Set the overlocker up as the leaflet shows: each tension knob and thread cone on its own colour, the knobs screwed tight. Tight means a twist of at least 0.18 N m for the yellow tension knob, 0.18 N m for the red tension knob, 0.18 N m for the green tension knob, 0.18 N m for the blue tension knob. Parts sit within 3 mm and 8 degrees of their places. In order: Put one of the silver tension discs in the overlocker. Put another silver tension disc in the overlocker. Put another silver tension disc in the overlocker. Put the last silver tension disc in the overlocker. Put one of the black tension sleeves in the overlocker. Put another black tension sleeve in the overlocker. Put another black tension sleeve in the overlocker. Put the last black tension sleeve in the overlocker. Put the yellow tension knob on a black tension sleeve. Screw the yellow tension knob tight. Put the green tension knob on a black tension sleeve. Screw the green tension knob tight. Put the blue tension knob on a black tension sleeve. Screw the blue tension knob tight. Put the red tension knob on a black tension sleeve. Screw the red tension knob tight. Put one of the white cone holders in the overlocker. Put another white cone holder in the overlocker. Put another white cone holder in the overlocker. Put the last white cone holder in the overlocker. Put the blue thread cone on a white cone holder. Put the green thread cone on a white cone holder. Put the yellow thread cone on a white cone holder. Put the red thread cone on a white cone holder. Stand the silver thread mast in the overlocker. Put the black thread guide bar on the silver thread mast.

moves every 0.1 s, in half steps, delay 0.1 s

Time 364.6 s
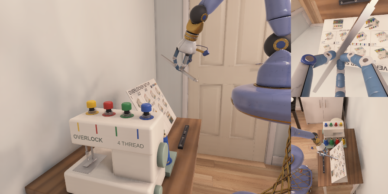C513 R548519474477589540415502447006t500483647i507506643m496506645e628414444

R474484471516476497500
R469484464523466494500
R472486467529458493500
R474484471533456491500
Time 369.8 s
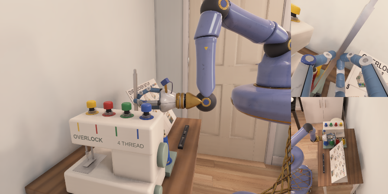C513 R498545422404502528528502596006t500483647i507506643m495506645e568465421

R510506518499502498500
R507504515
hold
R501500502
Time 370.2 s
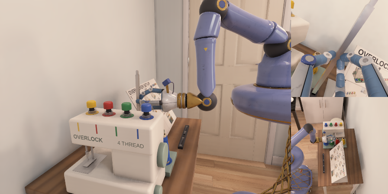C513 R500546425404503529529502596006t500483647i507506643m495506645e568464422

hold
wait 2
R503502501
R503506501
R500506500
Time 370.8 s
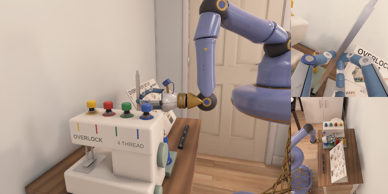C513 R500547426404503529529502596006t500483647i507506643m495506645e567465422

R498506501
R499508503
R499508503
R496506501
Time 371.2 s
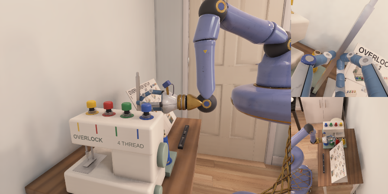C513 R500549426404503529529501596006t500483647i507506643m495506645e567467422

R498506501
R500508500
R502508499
R502508499
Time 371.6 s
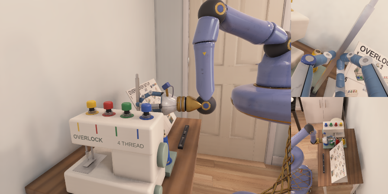C513 R499550426404503529529502596006t500483647i507506643m495506645e566468421

R502508499e496508506
R500508500
R500510500
R500510500
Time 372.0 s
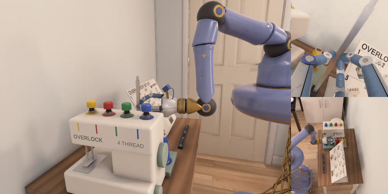C513 R499552426404503529529502596006t500483647i507506643m495506645e565471422

R500510500
R500510500
R500510500
R500510500e499508492
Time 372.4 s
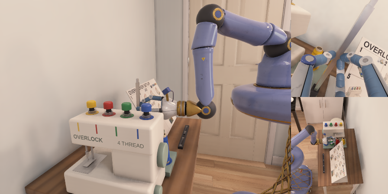C513 R499555426404503529529502596006t500483647i507506643m495506645e565473421

R500512500m511486490e502508480
R500510500e502508480
R500510500e501508485
R500510500e500508494
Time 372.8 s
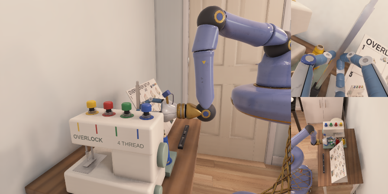C513 R499557426404502529529502596006t500483647i507506643m495505645e565475418

R502510499
R501510502
R500510500
hold
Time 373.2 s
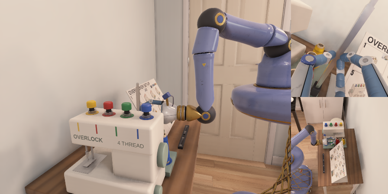C513 R499559426404502529529502596006t500483647i507505643m496505645e565477417

R500500500
hold
hold
hold
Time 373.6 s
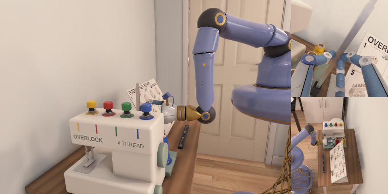C513 R499559426404502529529502596006t500483647i507505643m496505645e565476417

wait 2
R503500501t500511495i492495495m508492494
R504500501t500503499i498499499m502498499
R504500499t500499500i501500500m499500500
Rt500499500i501500500m499500500
R501500497t500499500i502501500m498501500
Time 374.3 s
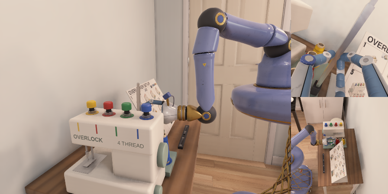C513 R500559426404503529529502596010t500480647i508506644m494506645e565476417

R501500497t500498499
R501500497t500494499i507503501m490504500
R503500497t500489500i513507502m482508501
R505500496t500486500i517509502m480510501
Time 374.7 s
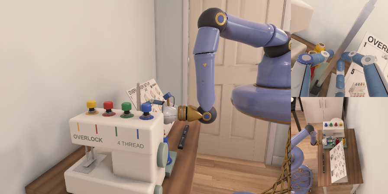C513 R500559425404503529529502596025t500474647i515510645m486510645e565476417

R507498496t500491500i514507502m485507501
R515498493t500497500
R523498488
R532498477i502501500e511496465
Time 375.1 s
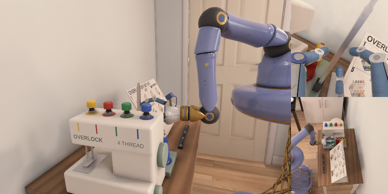C513 R503558423404503529529502596051t500466647i528516647m471517646e565476415

R539500472499502498500e517496455
R540510493496508493500
R536520520491516486500
R537526534484526478500
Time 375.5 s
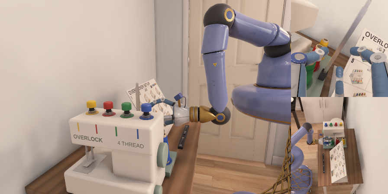C513 R512561422406509534534503594052t500466647i529517647m471517646e567474411

R539528536480536473500
R540528537478542471500
R540530539475544475500e495476544
R540532539474546477500e494480551
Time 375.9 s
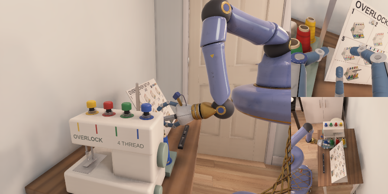C513 R521568431423533555561508579052t500466647i529517647m471517646e567468418

R541532541472546480500
R541532541467544483500
R539530542464542487500
R539528542461540490500
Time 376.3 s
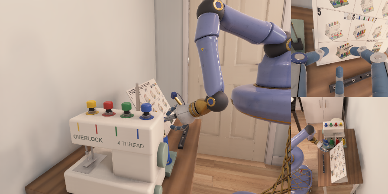C513 R531576440449556565584515552052t500466647i529517647m471517646e566465429

R537528541459538490500
R535526537457536491500
R533526537455534492500e516478594
R531524536455534492500e522478598
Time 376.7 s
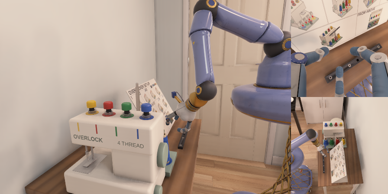C513 R540582448470578555595521522052t500466647i529517647m471517646e569460447

R530524534455532492500e528482596
R530522534453530492500
R528522533453530490500
R528524533454532488500
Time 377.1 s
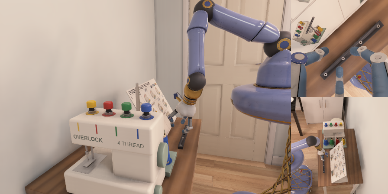C513 R547588454486594531598517491052t500466647i529517647m471517646e575456467

R527524531456532487500
R527526531460528486500
R525528530465524489500
R514518518479514492500
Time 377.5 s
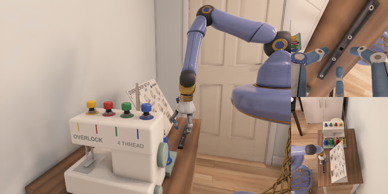C513 R553594460499600503594502467052t500466647i529517647m471517646e584460485

R504506507
hold
hold
R502510499
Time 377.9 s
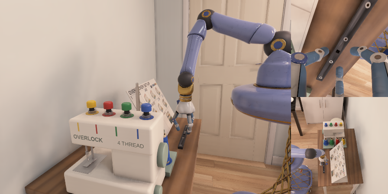C513 R553594460500600500594500465052t500466647i529517647m471517646e585462488

R504520499
R502526499
R500526500
R500522500
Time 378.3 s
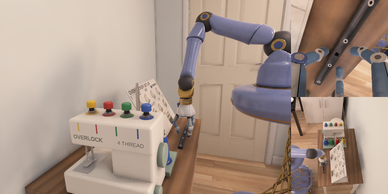C513 R553600460500600500594500465052t500466647i529517647m471517646e582466487

R500516500
R500508500e500510506
Re503506508
hold
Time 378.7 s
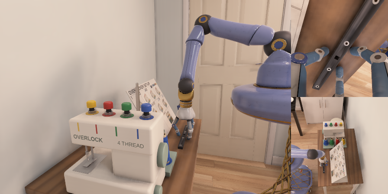C513 R553602460500600500594500465052t500466647i529517647m471517646e582468488

hold
Rt500504500i497499500m502499501
Rt500506500i496497500m504498501
Ri496497500
R499502503500500500500t500506500i496497500m505497500
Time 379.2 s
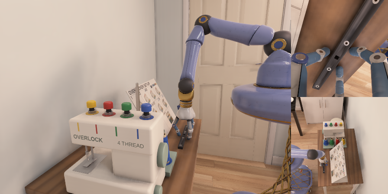C513 R554602460500600500594500465046t500471647i527515647m472516647e582468488

Rt500506500i495498500m505497500
Rt500506500i495498500m505497500
R500502500t500506500i495498500m505497500
Rt500501500i498499500m505497500
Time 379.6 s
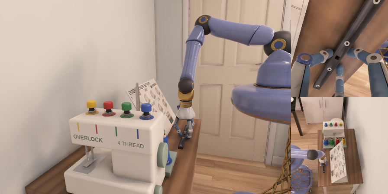C513 R553602460500600499594500465035t500477647i522513647m476514647e582468488

Ri500499500m505497500
Rt500500499m505496499
Rm506496499
hold
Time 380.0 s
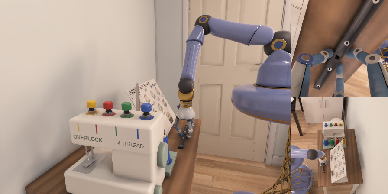C513 R554602460500600500594500465032t500476647i521513647m480512647e582468488

Rt500502499i498498499m501499499
Rt500506498i493495497m505497498
Rt500510496i489493495m510494495
Rt500512495i488492494m512492494
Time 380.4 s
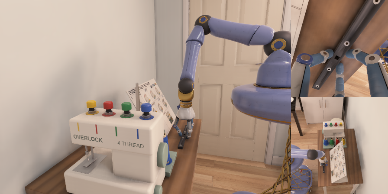C513 R553602460500600500594500465028t500477647i518511646m482512646e582468488

Rt500512495i492493496m509492495
Rt500511496i497493498m504492497
Ri500493499m501492499
hold
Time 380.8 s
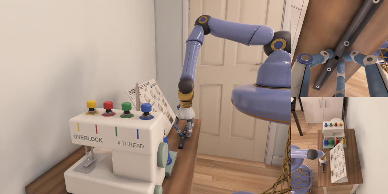C513 R553602460500600500594500465020t500477646i512510644m488510644e582468488

Ri499492498m500491498
hold
R500494500t500512495i500492498
R500484500
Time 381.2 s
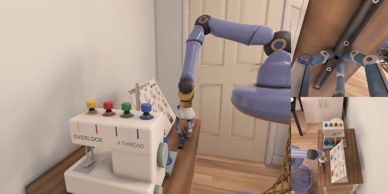C513 R553601460500600500594500465020t500477647i513510644m488509644e582467488

R500464500500506500500t500512495i495495497m506494496
R500444500500514500500
R497420499500524500500
R494404496500532500500
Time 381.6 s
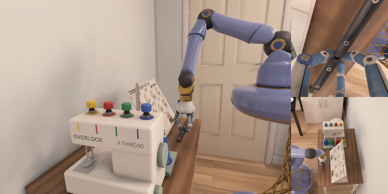C513 R553589460500600500590500456020t500477647i512510644m489510644e587457487

R489398493501536502500
R484398489500538500500
R480398485500540500500
R475400483500540500500e540450481
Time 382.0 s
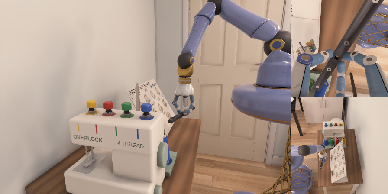C513 R550567458498600501574502432020t500477646i512510644m489510644e597442482

R468400479500540500500e532460477
R461402477500540500500
R453408471502540499500
R444414466502538499500
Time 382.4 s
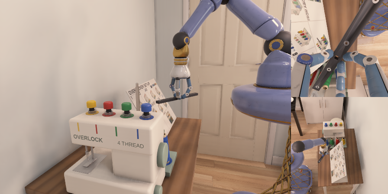C513 R542546453498600503550503413020t500477646i512510644m489510644e603433476

R436422460500538500500i496493497m504493497
R431428457500540500500
R428438454500540500500
R422444450500540500500
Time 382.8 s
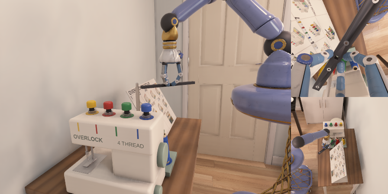C513 R527530444500600504523504403020t500477647i512510644m489510644e597433468

R418452449502538499500
R415458448503538501500
R415462446503540501500
R413466447503540501500
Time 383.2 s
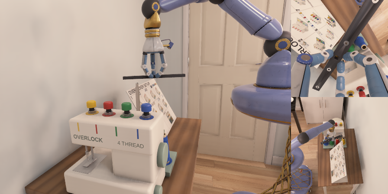C513 R509520432502600505493505400020t500477647i512510644m489510644e583441457

R412478445503538501500
R420494449501534502500
R439514461501528504500
R461530477503520503500
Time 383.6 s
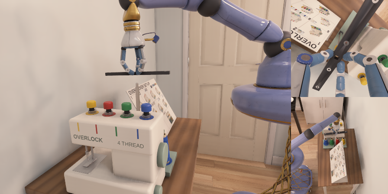C513 R493518422504600505468506405020t500477647i512510644m489510644e569457442

R482524489503510501500
hold
R498500501
hold
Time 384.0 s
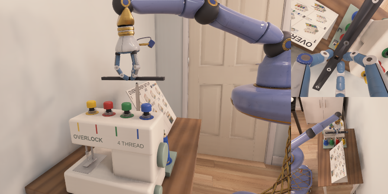C513 R491521420503600506464506407020t500477647i512510644m489510644e567462438

hold
hold
hold
R503500501
R507500502i496493497m503492497
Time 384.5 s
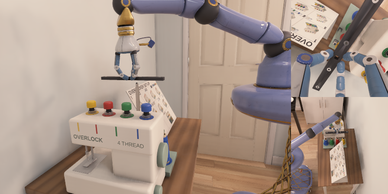C513 R491521421503600506464506407020t500477647i512510644m489510644e567462439

R509500503
R509500503
R508500504i495494497m505494497
R510500505501500497500
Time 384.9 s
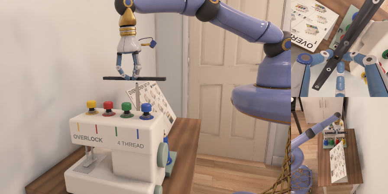C513 R492522421503600506464506407020t500477647i512510644m489510644e569459441

R509500503
R509502503
R509502503
R509500503502500499500
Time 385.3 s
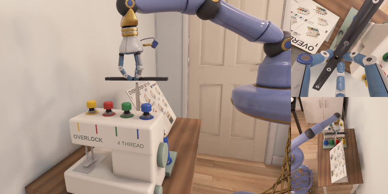C513 R494522422504600506464507407019t500477646i511510644m489510644e570457442

R508500504
R508500504
R508502504
R504506501
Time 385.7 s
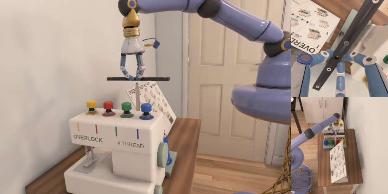C513 R496523423504600507464508407019t500477647i511510644m489510644e571455444

R500508500
R498508501
R498506501
R498506501
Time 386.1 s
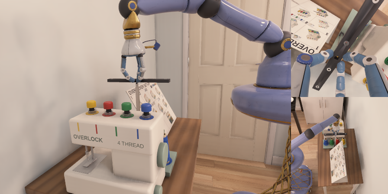C513 R496524423504600507464508407019t500477647i511510644m489510644e570456444

R498506501
R500508500
R502508499
R502508499
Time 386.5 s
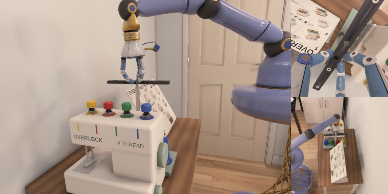C513 R496526423505600507464508407019t500477647i511510644m489510644e570456444

R500506500
R501506502
R501508502
R500508500
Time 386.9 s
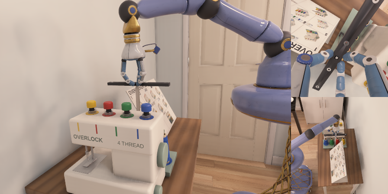C513 R496528423504600507464508407019t500477647i511510644m489510644e570456444

R500508500
R500506500
R501504502
R500504500
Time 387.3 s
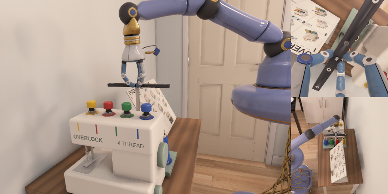C513 R496529423504600507464508407019t500477646i511510643m490510643e570457444

hold
hold
hold
R500500500
hold
Ri497493497m503493497
hold
R500500500
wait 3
Rt500508497i498495498m502495498
R500502500t500502499i499499499m501498499
Rt500499500i501500500m499500500
R501502502t500499500i501501500m499501500
Rt500499500i502501500m498501500
Rt500498499i503501500m497501500
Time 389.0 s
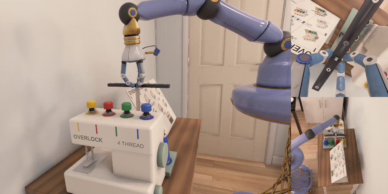C513 R496529423504600507464508407022t500475647i511511643m489511643e570457444

Rt500494499i509503501m491504501
Rt500490500i514505503m486505503
R500500500t500494501i513505503m487505503
Ri509503502m491503502
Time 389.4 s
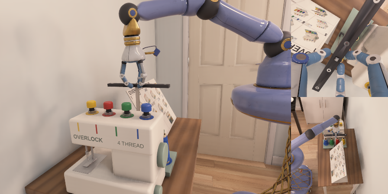C513 R496529423504600507464508407041t500467646i522515645m478515645e570457444

Rm495501501
Ri503501501
Rm498500500
Ri501500500
hold
R500498500
